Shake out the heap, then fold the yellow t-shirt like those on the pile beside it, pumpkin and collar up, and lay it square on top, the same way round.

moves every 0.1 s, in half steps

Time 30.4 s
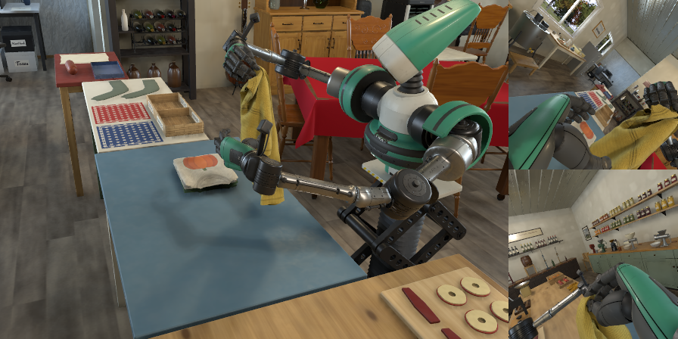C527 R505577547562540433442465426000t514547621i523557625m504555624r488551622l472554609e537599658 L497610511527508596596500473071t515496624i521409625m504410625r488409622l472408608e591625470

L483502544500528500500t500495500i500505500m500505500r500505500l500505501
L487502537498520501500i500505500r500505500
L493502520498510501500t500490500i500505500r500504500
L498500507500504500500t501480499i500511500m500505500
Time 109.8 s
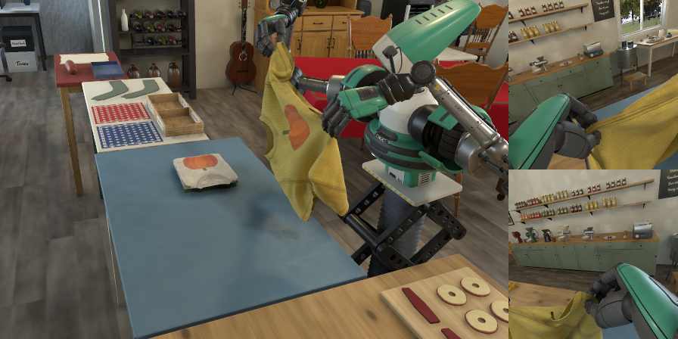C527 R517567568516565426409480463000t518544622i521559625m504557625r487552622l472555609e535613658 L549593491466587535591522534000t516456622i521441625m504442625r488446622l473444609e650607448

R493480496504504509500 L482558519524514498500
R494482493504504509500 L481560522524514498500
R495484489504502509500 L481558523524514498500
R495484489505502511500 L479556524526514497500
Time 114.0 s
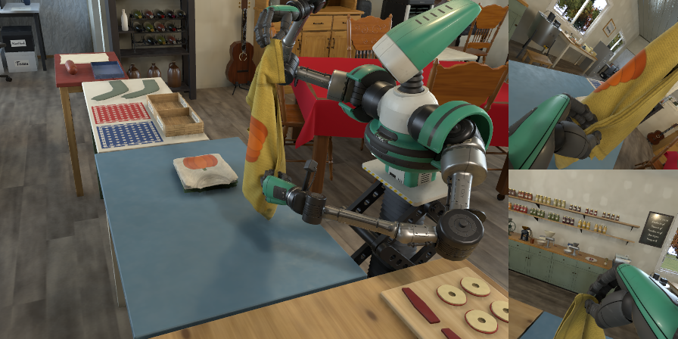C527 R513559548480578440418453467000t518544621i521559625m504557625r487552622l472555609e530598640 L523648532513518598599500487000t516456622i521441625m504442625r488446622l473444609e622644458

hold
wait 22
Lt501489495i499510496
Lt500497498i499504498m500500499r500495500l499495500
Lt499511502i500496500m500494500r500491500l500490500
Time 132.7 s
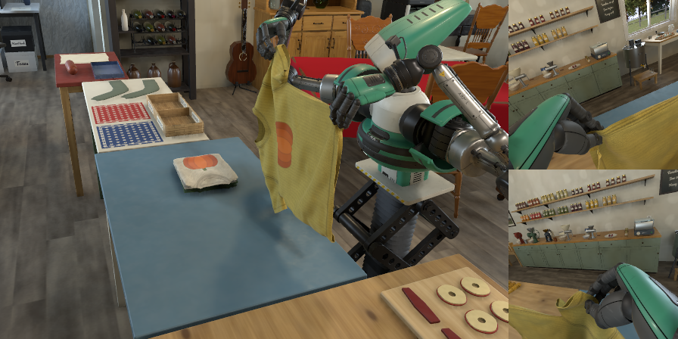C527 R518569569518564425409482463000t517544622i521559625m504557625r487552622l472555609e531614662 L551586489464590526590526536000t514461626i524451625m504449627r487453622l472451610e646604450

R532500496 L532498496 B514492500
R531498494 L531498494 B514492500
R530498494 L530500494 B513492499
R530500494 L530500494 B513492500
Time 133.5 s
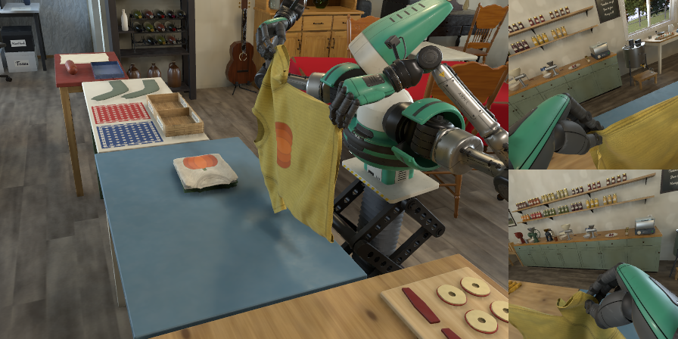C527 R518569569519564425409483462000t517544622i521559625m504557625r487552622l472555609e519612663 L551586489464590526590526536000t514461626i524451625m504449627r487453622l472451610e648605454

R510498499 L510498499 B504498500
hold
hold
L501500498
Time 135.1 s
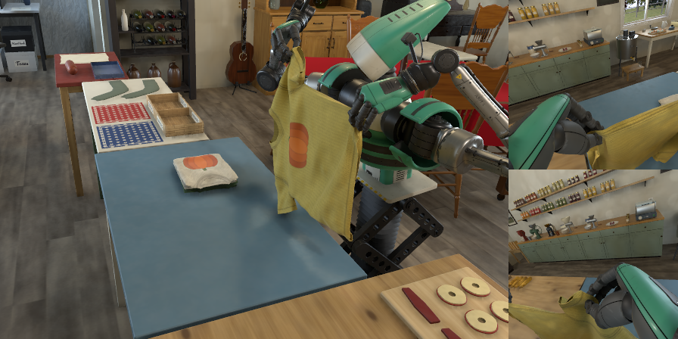C527 R531571575527559424407495463000t517544622i521559625m504557625r487552622l472555609e521613669 L564589494475587542592508538000t514461626i524451625m504449627r487453622l472451610e657606459

R534506518499498490500 L535506514514502490500
R529506515500498492500 L528506511512502491500
R520504511500500494500 L521504509508502492500
R510502506 L511502503
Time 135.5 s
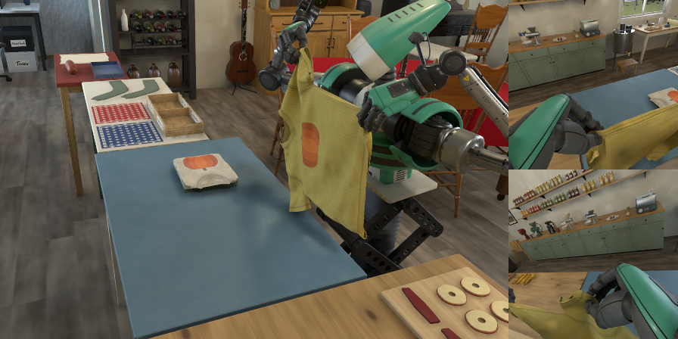C527 R537572578530557424407500463000t517544622i521559625m504557625r487552622l472555609e523613671 L570590497480585549593500538000t514461626i524451625m504449627r487453622l472451610e662607461

hold
hold
hold
R493510498501498498500 L493512498501500498500
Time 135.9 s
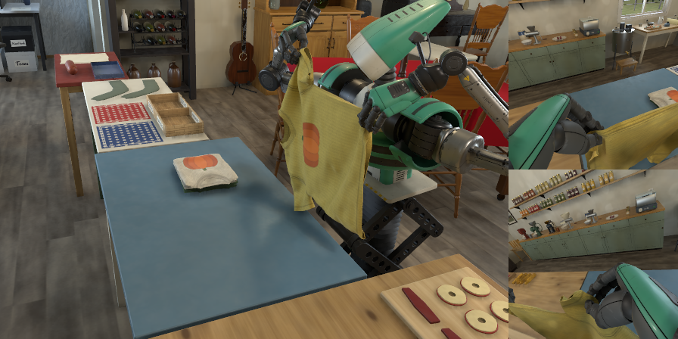C527 R537573578531558424407500462000t517544622i521559625m504557625r487552622l472555609e523613671 L570590497480585549593500537000t514461626i524451625m504449627r487453622l472451610e662607461

R484524494503498495500 L484524494501498496500
R477536490507500494500 L475536490500498492500
R470542487509500494500 L470542487499500490500
R467544486509500494500 L466546488499500490500
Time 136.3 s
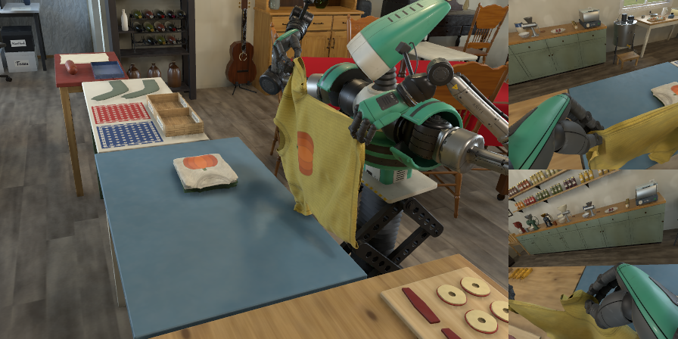C527 R533579576533559427408505462000t517544622i521559625m504557625r487552622l472555609e524617672 L566597495484586549592495538000t514461626i524451625m504449627r487453622l472451610e661607461

R465546484509500494500 L463546487500500492500
R463546485508502498500 L463546485498500492500
R461544485 L461544485497500495500
R461542485502504501500 L459542486495500497500
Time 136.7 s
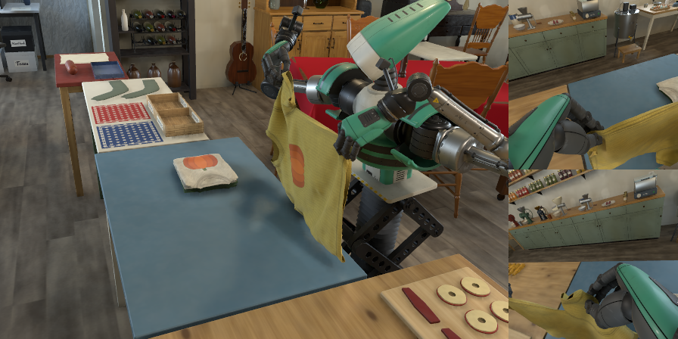C527 R524590573535562430408509462000t517544622i521559625m504557625r487552622l472555609e525622673 L557607491490587548592490538000t514461626i524451625m504449627r487453622l472451610e657606459

R461542483502504501500 L459542484493500498500
R461542483502504501500 L459542484493500496500
R458544482502504501500 L459542484495500495500
R458542482502504501500 L459540484495500497500
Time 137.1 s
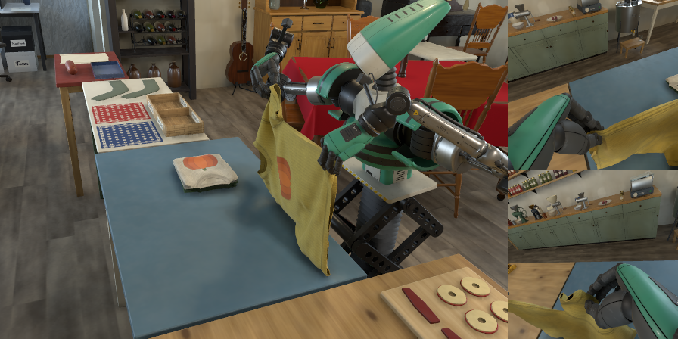C527 R516599569532564430407509465000t517544622i521559625m504557625r487552622l472555609e527626673 L549616488493589545592488538000t514461626i524451625m504449627r487453622l472451610e650607456

R461542483502504501500 L461542483495500497500
R461542483502504501500 L461542485495500497500
R461544483 L459542486495500497500
R459542484502504501500 L459542484493500498500
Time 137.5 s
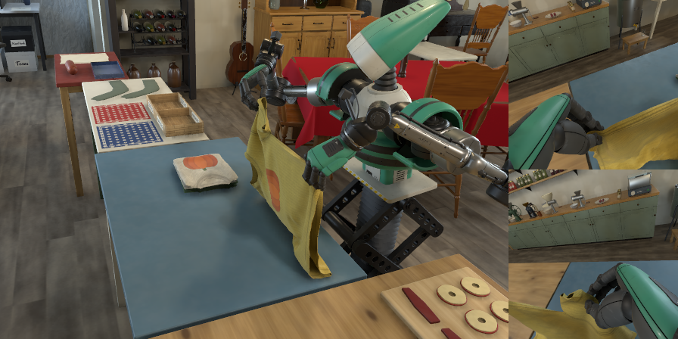C527 R507608565531565430406509467000t517544622i521559625m504557625r487552622l472555609e527629672 L540625485495591542592487538000t514461626i524451625m504449627r487453622l472451610e643608453

R459542484502504501500 L459542484493500496500
R461540485502504501500 L461540483495500495500
R463538485502504501500 L463538485495500497500
R470532487 L468532488495500497500
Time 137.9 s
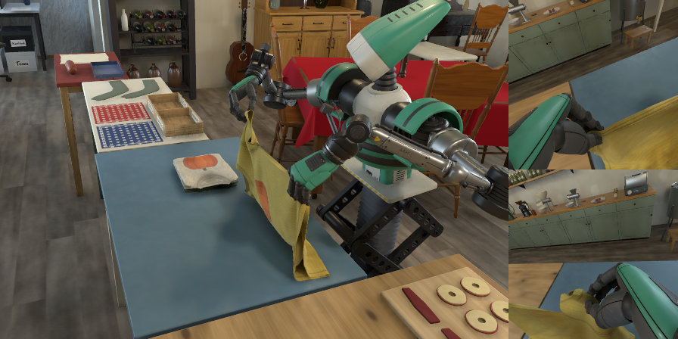C527 R499616562529566431405509469000t517544622i521559625m504557625r487552622l472555609e527633671 L532634481498592538592486538000t514461626i524451625m504449627r487453622l472451610e635611451

R477526490 L475524492
R486514495 L486514495
R496504499500502500500 L496504499498500501500
hold
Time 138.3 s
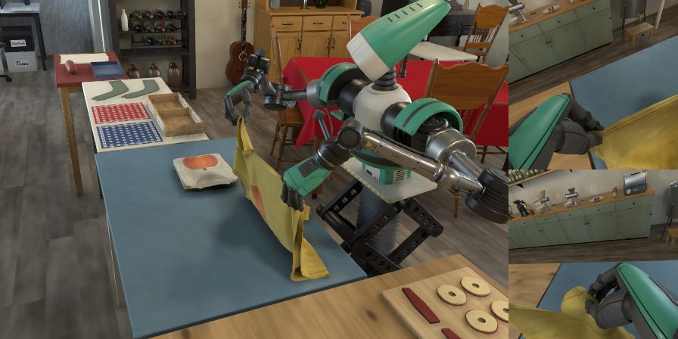C527 R497619561528566431405509470000t517544622i521559625m504557625r487552622l472555609e527634670 L529636480499593537591486538000t514461626i524451625m504449627r487453622l472451610e632612451

hold
hold
L500500500
hold
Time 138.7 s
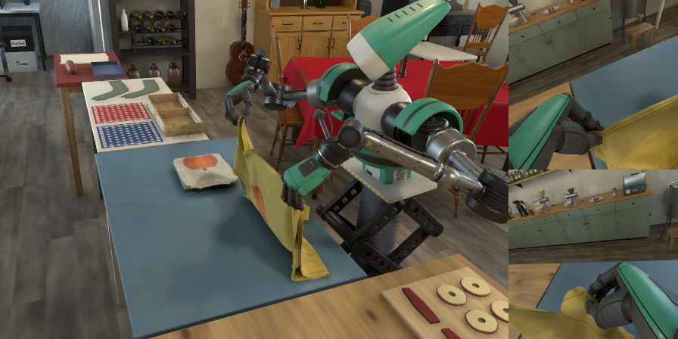C527 R497619561528566431405509470000t517544622i521559625m504557625r487552622l472555609e527634670 L530636480499593537591486538000t514461626i524451625m504449627r487453622l472451610e632612451

hold
hold
hold
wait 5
R491510496502500501500 L491510496e494496500
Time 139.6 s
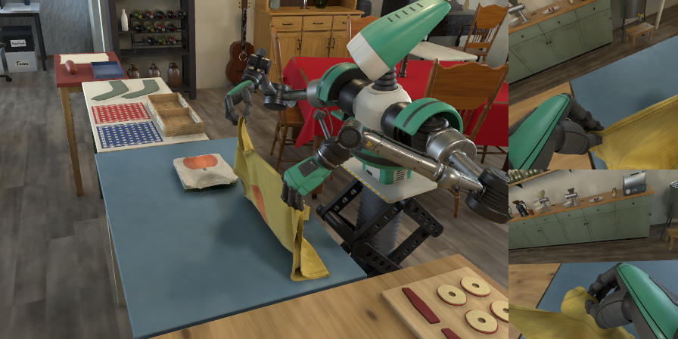C527 R497619561528566431405509470000t517544622i521559625m504557625r487552622l472555609e527634670 L530636480499593537591486538000t514461626i524451625m504449627r487453622l472451610e632612451

R479524491502502501500 L479524491498500499500
R467536486504504501500 L468536488496502499500
R461544485504504501500 L461544485495502497500
R457548484504504501500 L457546484493500498500
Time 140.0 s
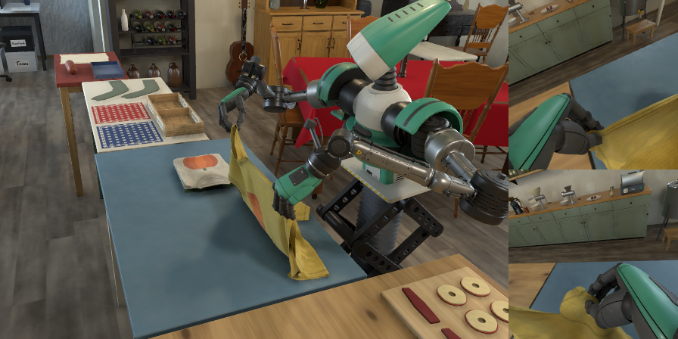C527 R492624559527568432404509472000t517544622i521559625m504557625r487552622l472555609e526636667 L525642478500594535592486537000t514461626i524451625m504449627r487453622l472451610e627614450

R457550484505506503500 L457550484493500498500
R458550482507506502500 L457550484494500500500
R458548482507506502500 L456548483494500500500
R456548483505504503500 L456550483493500498500
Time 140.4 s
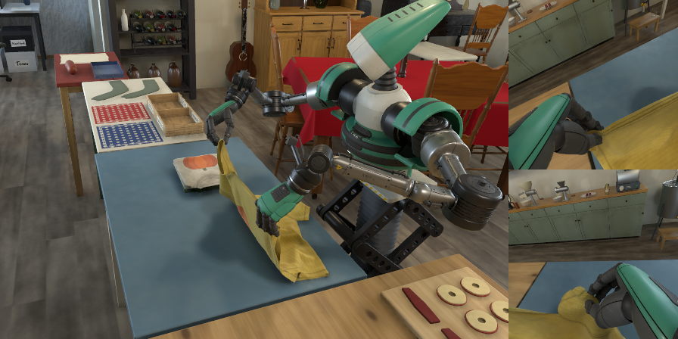C527 R482636555524571434403509476000t517544622i521559625m504557625r487552622l472555609e525640663 L515653474502595530592486538000t514461626i524451625m504449627r487453622l472451610e619618451

R457550484505504503500 L456550483493502498500
R457550484506506500500 L457550484494502500500
R456550483506506500500 L457550484492500500500e461512508
R456548483505506503500 L457548484491500498500e459510509
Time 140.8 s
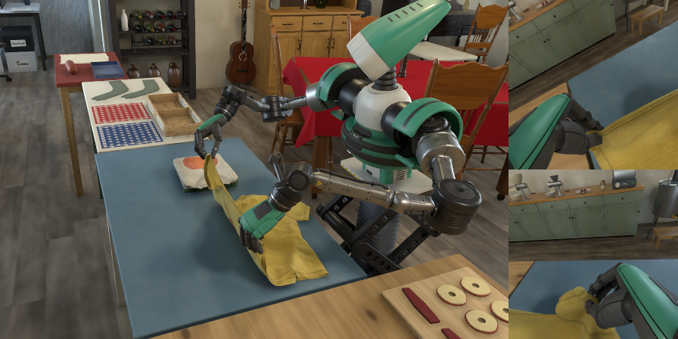C527 R473646552521574436403510479000t517544622i521559625m504557625r487552622l472555609e523643657 L506664471504596526592486537000t514461626i524451625m504449627r487453622l472451610e610621452

R458548482505506503500 L457546484493500498500
R457550484507506502500 L461546485494500500500
R456548483507506504500 L465540486494500500500
R458550482509508504500 L472536489492500500500
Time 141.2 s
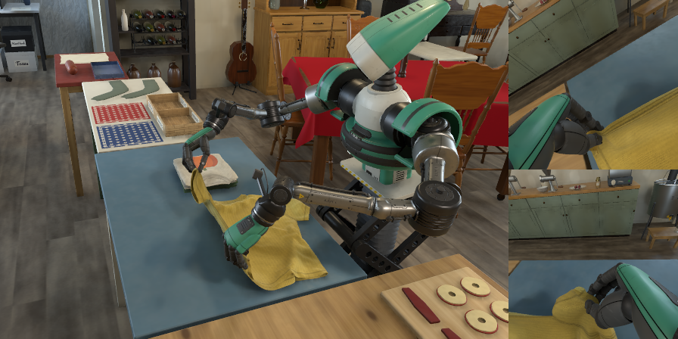C527 R463657548518577439402509483000t517544622i521559625m504557625r487552622l472555609e522646651 L497673467506597521592486537000t514461626i524451625m504449627r487453622l472451610e602624455

R460548482512510505500 L475530492492500500500
R458548482512510505500 L478526493492500500500
R458548482512508505500 L480524493492500500500
R458550482514508505500 L480526493492502500500
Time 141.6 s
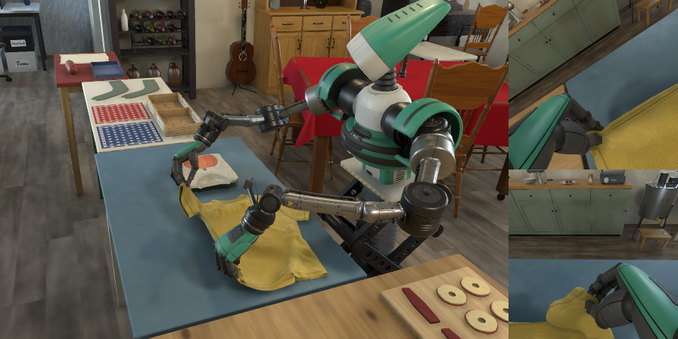C527 R455666545512582444401507488000t517544622i521559625m504557625r487552622l472555609e520648643 L493679466507598517592487538000t514461626i524451625m504449627r487453622l472451610e597627457

R458548482514510505500 L480526493492502500500
R458548480512510505500 L481526492492500500500
R458550480512510505500 L481524492492500500500
R458548482514510507500 L480524493494500500500
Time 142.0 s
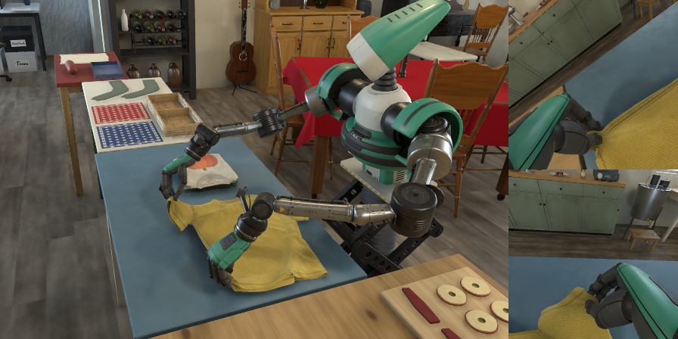C527 R445678540506587451400505496000t517544622i521559625m504557625r487552622l472555609e518648633 L488685463507599510592489538000t514461626i524451625m504449627r487453622l472451610e592628459

R458548482514510507500 L480526495494500500500
R460546482512510505500e492488446 L482526494492502500500
R462544483512508505500 L482524494492502500500
R467536486510508506500 L484518494494500500500
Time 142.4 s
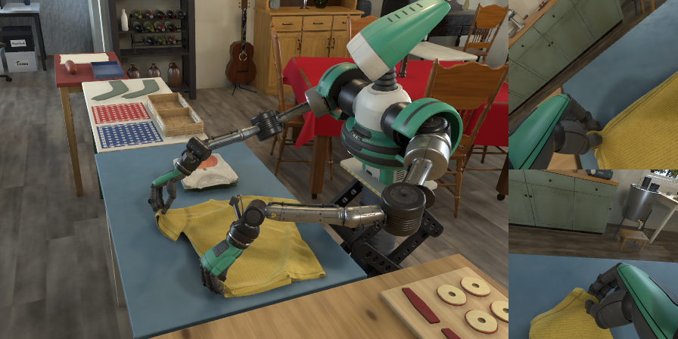C527 R437688537501591459400502502000t517544622i521559625m504557625r487552622l472555609e517646622 L484690462508600505592491537000t514461626i524451625m504449627r487453622l472451610e588630462

R474530488507506504500 L489516497496500501500
R484518494 L493508498
L498502499498500501500
hold
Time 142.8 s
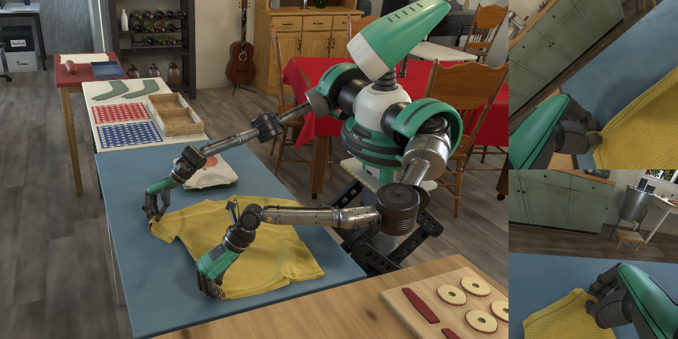C527 R433692535498593462400500505000t517544622i521559625m504557625r487552622l472555609e517645616 L483692461508600504592491538000t514461626i524451625m504449627r487453622l472451610e586631463

hold
hold
hold
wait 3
R505486503498498501500 L504494501501500502500
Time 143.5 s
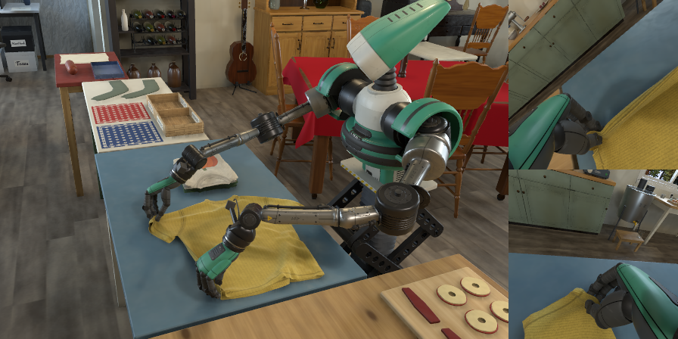C527 R433692535498593462400500505000t517544622i521559625m504557625r487552622l472555609e517645616 L483692461508600503592492538000t514461626i524451625m504449627r487453622l472451610e586631463

R512472505494492502500 L507488502499500504500
R517460508490488503500 L509482504498500507500
R521454509488484503500 L512480505496500507500
R526452512486482504500 L514478505496500507500
